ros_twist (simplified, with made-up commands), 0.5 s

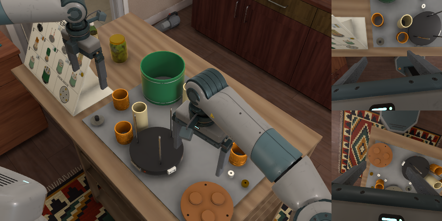R 510 -115 301, 0 0 -100, 0 100 0, 128. L 543 358 297, 0 0 -100, 0 -100 0, 128. Base. Camera 72 -372 1056, 51 43 -75, 64 -77 -1

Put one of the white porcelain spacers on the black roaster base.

right_twist: {linear: {x: 0.000, y: 0.004, z: 0.000}, angular: {x: 0.00, y: 0.00, z: 0.00}}
right_gripper: {position: 0.128}
left_twist: {linear: {x: 0.000, y: 0.004, z: 0.000}, angular: {x: 0.00, y: 0.00, z: 0.00}}
left_gripper: {position: 0.128}
cmd_vel: {linear: {x: 0.086, y: 0.259}, angular: {z: 0.169}}
